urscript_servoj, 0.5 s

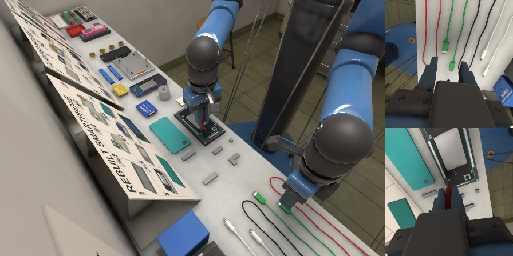R joints -35 6 92 0 -98 137, 403 13 97, 0 0 -100, -98 20 0, 13. L joints 20 -3 103 0 -100 69, 396 332 102, 0 0 -100, 100 -1 0, 43. Torso joints 786. Base. Camera 693 349 605, -38 -50 -78, -78 63 -2
servoj([-0.6175, 0.1096, 1.5970, -0.0033, -1.7096, 2.3854]) # right
rq_move(220) # right
servoj([0.3559, -0.0533, 1.8013, 0.0032, -1.7494, 1.2077]) # left
rq_move(138) # left
set_torso([0.786])
set_base([0.000, 0.000, 0.0000])

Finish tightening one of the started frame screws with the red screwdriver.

servoj([-0.6162, 0.1109, 1.6193, -0.0013, -1.7342, 2.7660]) # right
rq_move(255) # right
servoj([0.3560, -0.0537, 1.8022, 0.0033, -1.7498, 1.2076]) # left
set_base([0.000, 0.000, 0.0001])
